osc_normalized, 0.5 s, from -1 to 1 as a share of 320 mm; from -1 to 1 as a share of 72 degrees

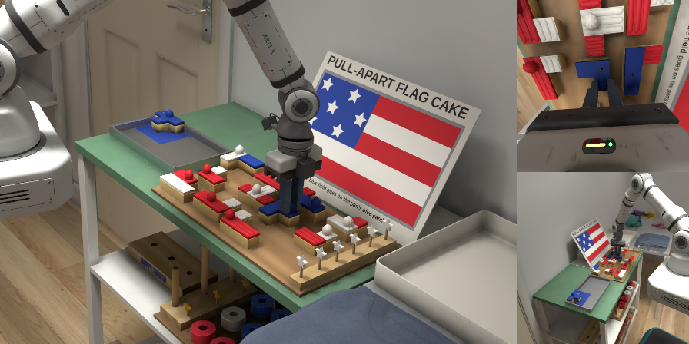R 576 -179 51, 0 0 -100, 97 23 0, 17. Base. Camera -118 -1354 803, 42 79 -45, 89 -44 5

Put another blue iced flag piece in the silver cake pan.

[0.001, 0.000, 0.111, 0.000, 0.000, 0.000, 1.00, 0.000, 0.000, 0.000]
